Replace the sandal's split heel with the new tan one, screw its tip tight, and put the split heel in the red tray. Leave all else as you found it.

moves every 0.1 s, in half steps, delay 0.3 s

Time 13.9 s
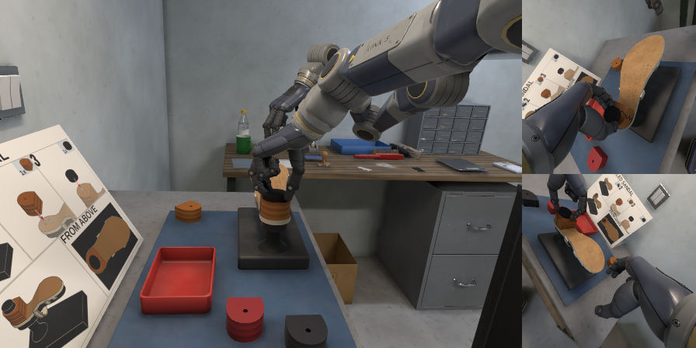C518 R519547459500600500415500447069t515505625i524589625m506589625r490540567l479539560e590542511 L511558393500600501592500462029t515475624i525431625m507430625r490457556l478459551e544488308

L500498497498388499500e479500610
L500496497500390500500
L501498496499390502500e496500593
L501498496498388499500e508480589
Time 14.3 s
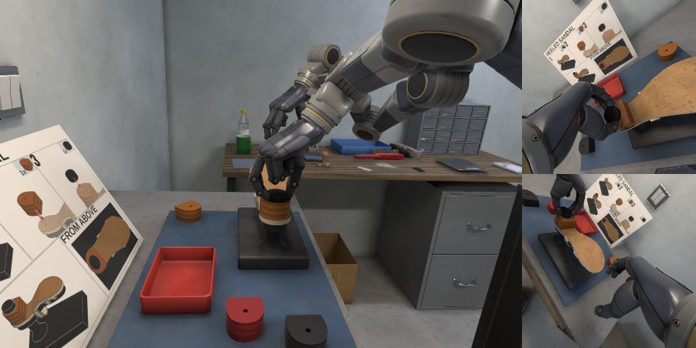C518 R520547459500600500415500447069t515505625i524589625m506589625r490540567l479539560e590542511 L510558393500600500595500532029t515475624i524431625m507430625r490457556l478459551e538488325

L501498496498388499500e514476584
L501496496500394500500e512492567
L501496496500432500500
L502496497500474500500
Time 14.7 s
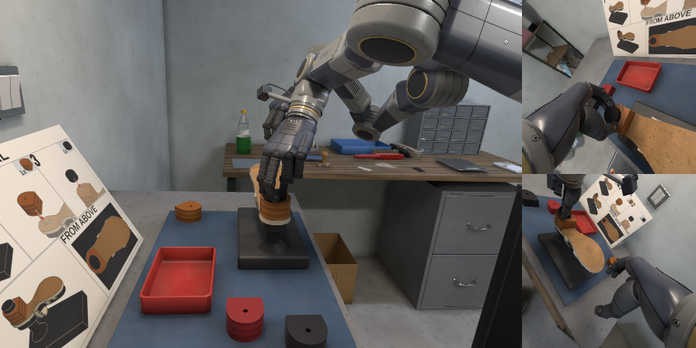C518 R519547459500600500415500447069t515505625i524589625m506589625r490540567l479539560e590542511 L510558394500600500531500595029t514475624i524431625m507430625r490457556l478459551e538486350

hold
hold
Lt506473491i498513496m499512495
L501496496500502500500t502489498i499505499m500505499
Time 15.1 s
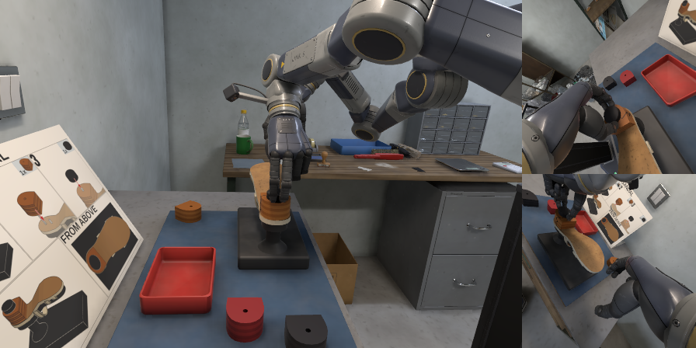C518 R519547459500600500415500447069t515505625i524589625m506589625r490540567l479539560e590542511 L510558394500600500491500600029t514475624i524431625m507430625r490457556l478459551e538486354

L502496494500504500500t500501500i500499500m500499500
L502496497500512500500t499502500i500498500m500498500
L502498497500548500500t499502499i500497500m500496500e505476489
L502500497500588500500t500502499i500496500m500496500
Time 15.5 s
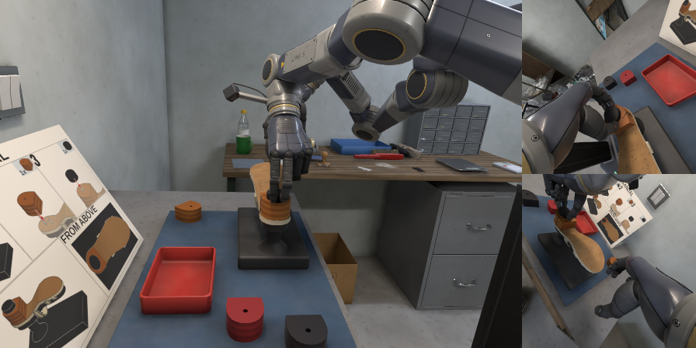C518 R519546459500600500415500447069t515505625i524589625m506589625r490540567l479539560e590542511 L510558393500600500491500600030t515476624i524431625m507430625r490457556l478459551e538486354

L504500498500606500500t500506500i500495500m500495500r500501502l500502502
L504500498500610500500i500497500m500498500r500502506l500502505e504478432
L504500498500610500500t500502500i499499500r500501504l501502505e495508411
L504498498500608500500t500499500r500501503l500500503e493532392
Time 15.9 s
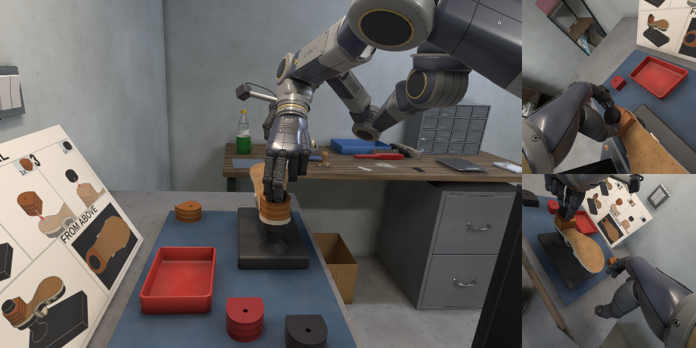C518 R519547459500600499415500447069t515505625i524589625m506589625r490540567l479539560e590542511 L510558393500600500527500596038t515480624i524427625m507427625r490457556l478459551e539481350

L501498498500608500500r500502503l500500502
L501500498501608498500r500502504l500500502
L503498500503606500500l501501502e526532386
L504498498502604501500l501500502
